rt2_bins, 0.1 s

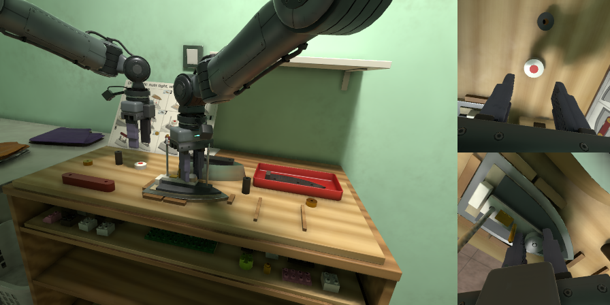R 319 -4 71, 0 -1 -100, 79 -61 0, 26. L 414 206 105, 0 0 -100, 100 2 0, 52. Base. Camera -204 -221 321, 92 22 -31, 25 -97 7

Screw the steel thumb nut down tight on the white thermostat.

0 128 128 128 129 128 127 145 128 128 128 128 128 128 115 128 128 128
